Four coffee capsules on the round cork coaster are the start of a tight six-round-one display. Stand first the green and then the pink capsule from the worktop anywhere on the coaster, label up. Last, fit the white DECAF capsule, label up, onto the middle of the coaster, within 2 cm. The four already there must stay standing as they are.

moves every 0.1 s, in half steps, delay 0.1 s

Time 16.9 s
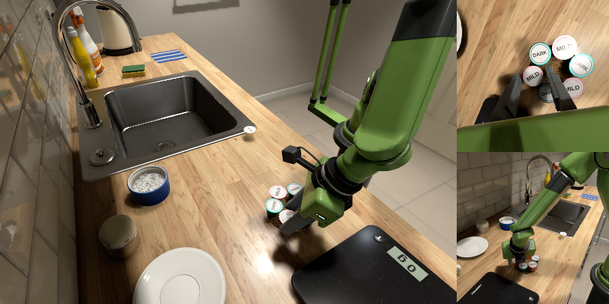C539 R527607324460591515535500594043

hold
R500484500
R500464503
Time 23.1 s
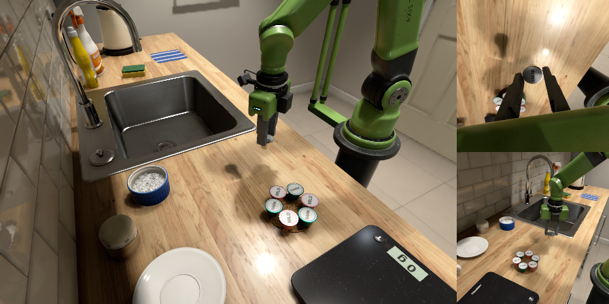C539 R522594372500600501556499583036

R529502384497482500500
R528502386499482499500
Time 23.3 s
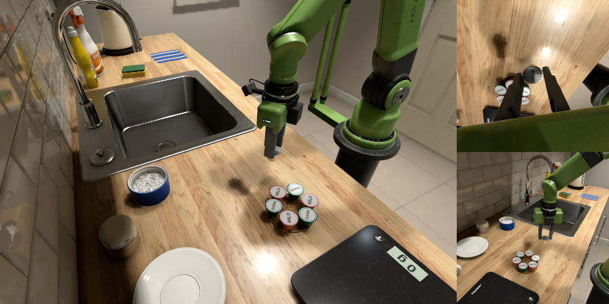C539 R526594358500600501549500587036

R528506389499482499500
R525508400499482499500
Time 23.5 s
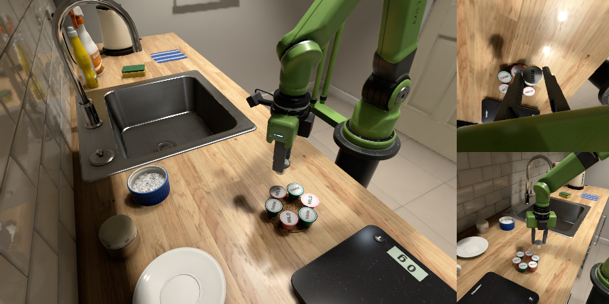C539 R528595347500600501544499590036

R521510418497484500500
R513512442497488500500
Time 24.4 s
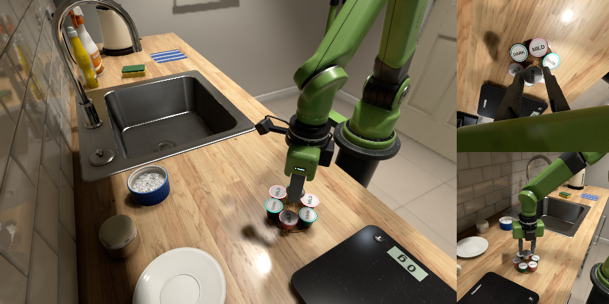C539 R532598332500600500535500594036

R500508500
R499518501
R499528501
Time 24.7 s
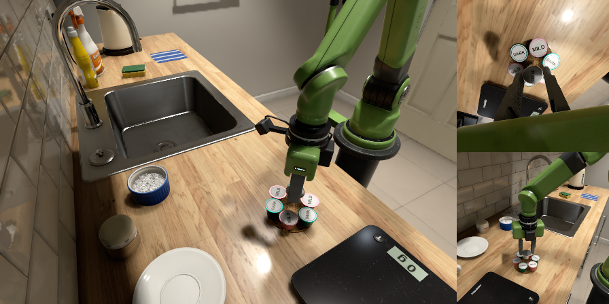C539 R532598332500600500535500594036

R499532501
R499528501
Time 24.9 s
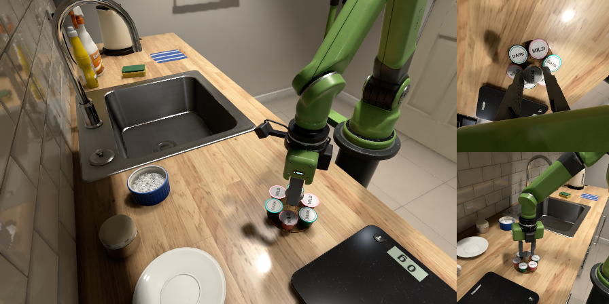C539 R532601332500600500535500594036

R500524500
R500514500
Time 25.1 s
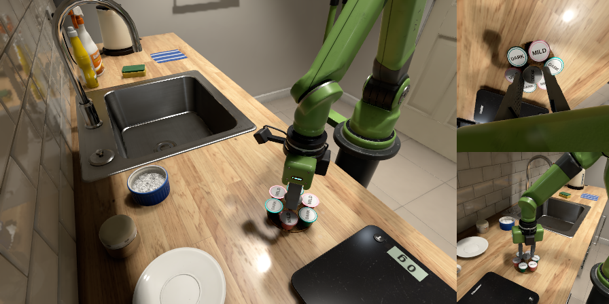C539 R532604332500600500535500594036

R500508500
R500504500
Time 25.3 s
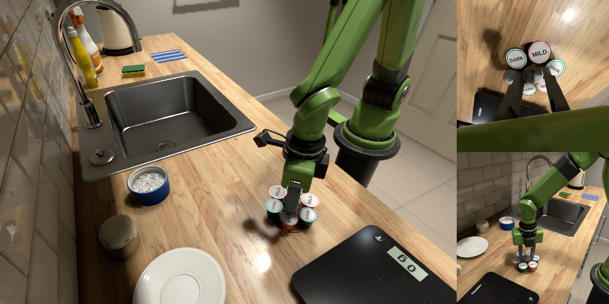C539 R532605332500600500535500594036

hold
hold
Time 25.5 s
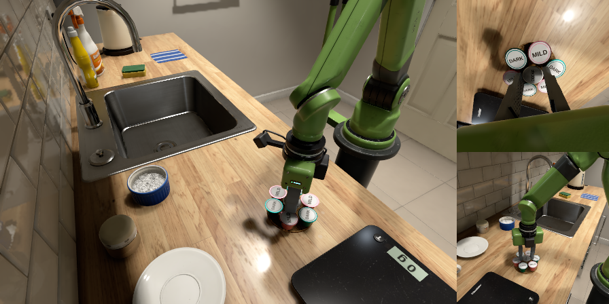C539 R532606332500600500535500594036

hold
R500500500500500500510
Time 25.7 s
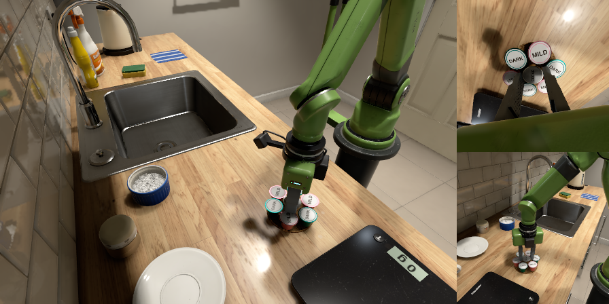C539 R532606332500600500535500594036

R500500500500500500503
hold
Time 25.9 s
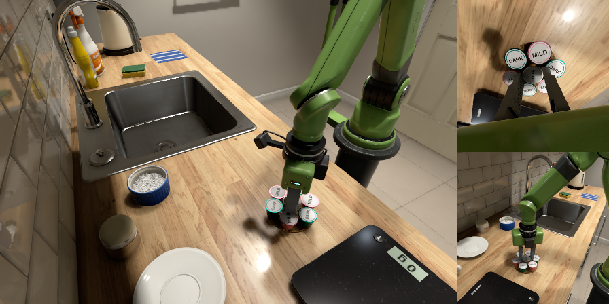C539 R532606332500600500535500594038

hold
hold
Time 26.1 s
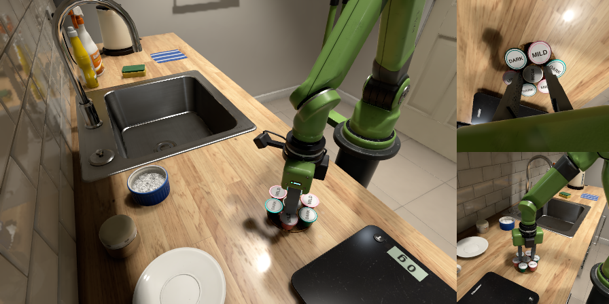C539 R532606332500600500535500594039

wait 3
R500486500
R500472500
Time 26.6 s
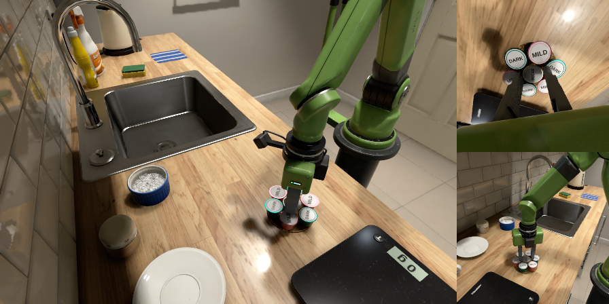C539 R532606332500600500535500594039

R501450501496500504500
R503434503490500510540
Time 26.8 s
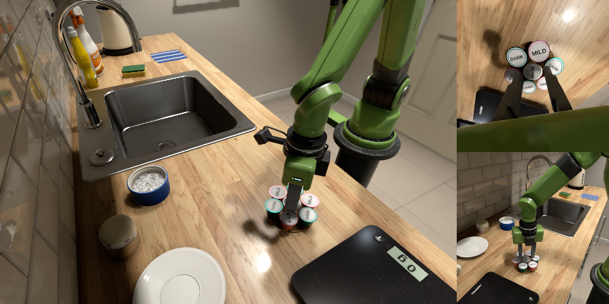C539 R532603332500600500535500594039

R508418509483500520540
R511410511477500525540
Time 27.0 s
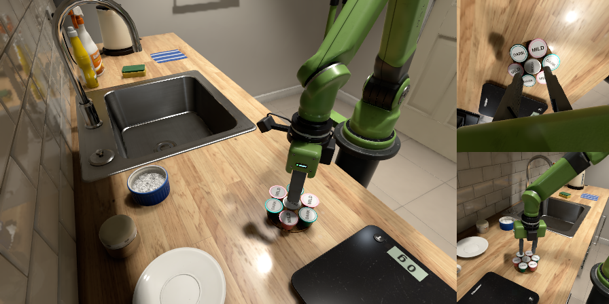C539 R532596333496600496535505594039

R517416514474500528540
R517428514476500527540
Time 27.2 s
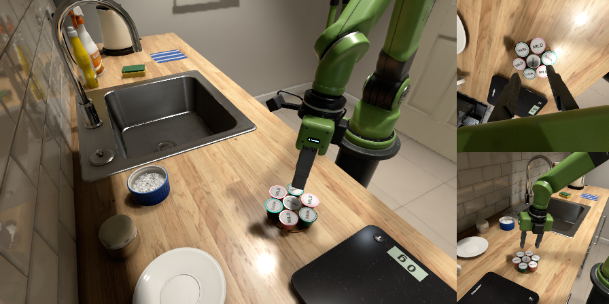C539 R534587334486598488534516593055

R515448513480500522540
R511464511486500517528
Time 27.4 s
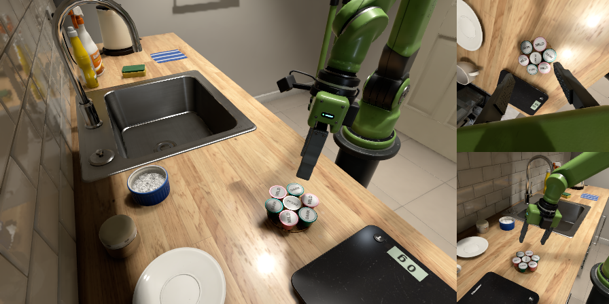C539 R535580335478595480532527591083

R507482507491500508500
hold
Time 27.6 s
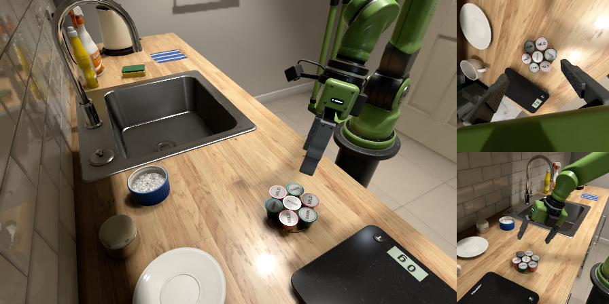C539 R536577337473593476530532590104

hold
R500502500500500500500
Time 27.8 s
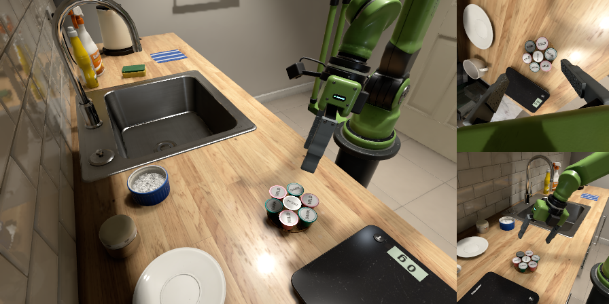C539 R537577337473593475530533589104

hold
hold
hold
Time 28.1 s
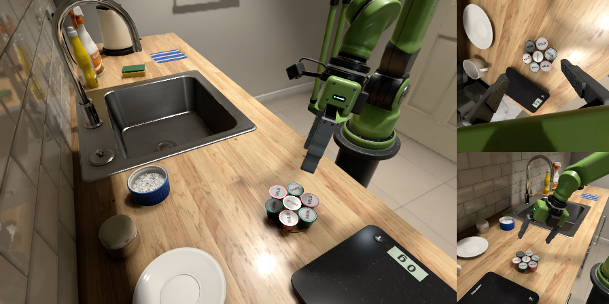C539 R537577337472593475530533589104

hold
hold
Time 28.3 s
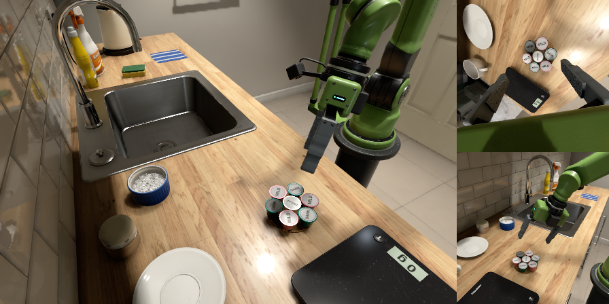C539 R537577337473593475530533589104

hold
hold
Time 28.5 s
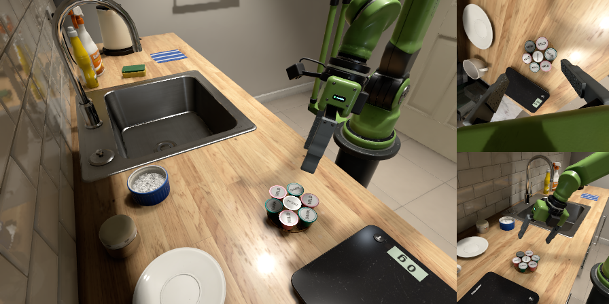C539 R537577337473593475530533589104

hold
hold
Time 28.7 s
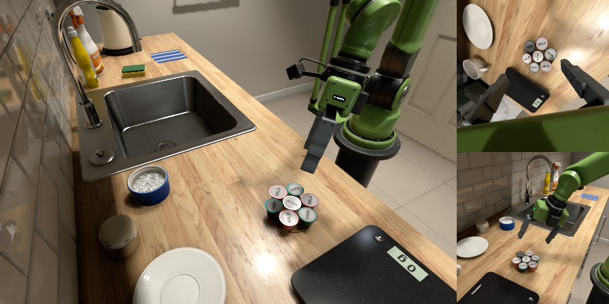C539 R537577337473593475530533589104

done
